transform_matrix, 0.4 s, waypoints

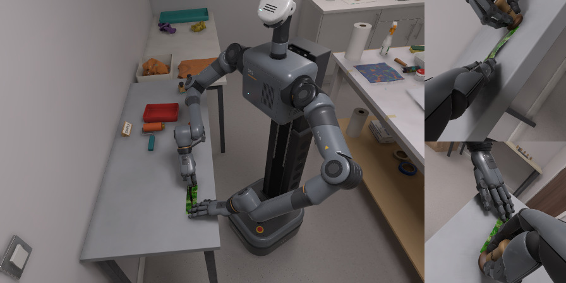R 496 6 909, -1 6 -100, 47 88 5, 15, tips 17 29 123, 24 58 125, 6 62 125, -14 43 56. L 505 195 851, 22 -2 -98, -68 72 -17, 30, tips 59 -103 74, 34 -144 95, 6 -154 100, -22 -144 97. Base. Camera 772 718 1873, -35 -63 -69, -84 53 -6
right matrix: -0.883 0.470 -0.009 0.496 0.468 0.882 0.059 0.006 0.036 0.048 -0.998 0.909; gripper: 0.015; thumb: 0.017 0.029 0.123; index: 0.024 0.058 0.125; middle: 0.006 0.062 0.125; ring: -0.014 0.043 0.056
left matrix: -0.704 -0.675 0.220 0.505 -0.695 0.719 -0.019 0.195 -0.145 -0.167 -0.975 0.851; gripper: 0.030; thumb: 0.059 -0.103 0.074; index: 0.034 -0.144 0.095; middle: 0.006 -0.154 0.100; ring: -0.022 -0.144 0.097
base: 0.000 0.000 0.000

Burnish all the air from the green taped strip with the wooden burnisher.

right matrix: -0.882 0.471 -0.028 0.504 0.469 0.882 0.053 0.025 0.050 0.034 -0.998 0.919; gripper: 0.000; thumb: 0.018 0.045 0.118; index: 0.024 0.053 0.123; middle: 0.006 0.049 0.119
left matrix: -0.712 -0.677 0.186 0.503 -0.689 0.725 0.006 0.197 -0.139 -0.124 -0.982 0.840; gripper: 0.013; thumb: 0.058 -0.103 0.074; index: 0.032 -0.138 0.101; middle: 0.006 -0.143 0.111
